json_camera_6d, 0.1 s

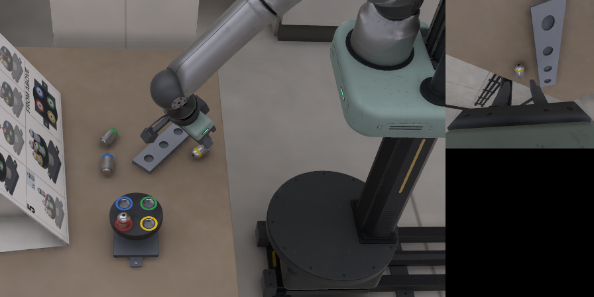R -50 -27 1607, 22 38 90, -69 -59 42, 42. Camera 1273, 9 -65 -76
{"arm": {"position": [-0.050, -0.027, 1.607], "rotation": [-0.691, 0.711, -0.133, -0.689, -0.591, 0.421], "gripper": 0.042}}

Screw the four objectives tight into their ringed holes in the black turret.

{"arm": {"position": [-0.050, -0.024, 1.612], "rotation": [-0.691, 0.711, -0.132, -0.689, -0.591, 0.421], "gripper": 0.042}}
